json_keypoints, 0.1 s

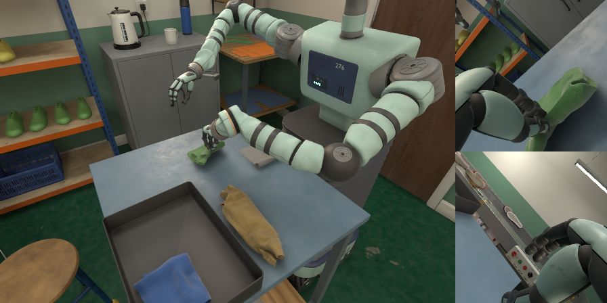R 516 -323 162, 49 21 -85, 77 34 53, 50, tips 13 8 105, 18 70 105, 4 71 105. L 499 -125 63, 2 -16 -99, -18 97 -16, 0, tips 14 -32 105, 18 -44 106, 5 -41 104. Base. Camera 818 510 576, -41 -68 -60, -85 53 -1
{"right": {"points": [457.3, -348.3, 263.8, 488.8, -334.5, 143.7, 542.7, -310.7, 180.7], "thumb": [12.6, 8.2, 104.6], "index": [17.8, 70.2, 105.3], "middle": [3.6, 70.5, 105.0]}, "left": {"points": [496.4, -105.4, 181.2, 497.4, -114.8, 61.1, 501.1, -134.2, 64.4], "thumb": [13.8, -32.1, 105.0], "index": [17.9, -43.7, 106.0], "middle": [4.7, -41.0, 104.3]}, "base": [0.0, 0.0, 0.000]}

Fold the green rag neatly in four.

{"right": {"points": [457.2, -348.4, 263.7, 488.8, -334.5, 143.6, 542.6, -310.8, 180.6], "thumb": [12.7, 8.1, 104.5], "index": [17.8, 69.6, 105.3], "middle": [3.6, 69.8, 105.0]}, "left": {"points": [495.3, -106.7, 191.5, 497.5, -119.2, 71.8, 501.3, -138.4, 75.5], "thumb": [15.9, -60.6, 91.0], "index": [15.5, -23.6, 95.6], "middle": [3.7, -34.6, 100.9]}, "base": [0.2, 0.2, 0.000]}
